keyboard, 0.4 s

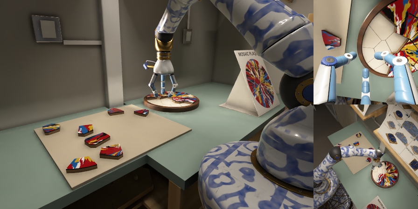R 31 215 789, 1 100 1, 87 -1 49, 49, tips 0 -33 146, 28 16 146, -28 16 145. Base. Camera 294, 0 32 95, 100 -1 0

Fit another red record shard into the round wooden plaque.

> a66 f17 s58 q19 z6 thumb 0 1 0 index 1 1 0 middle -1 1 0
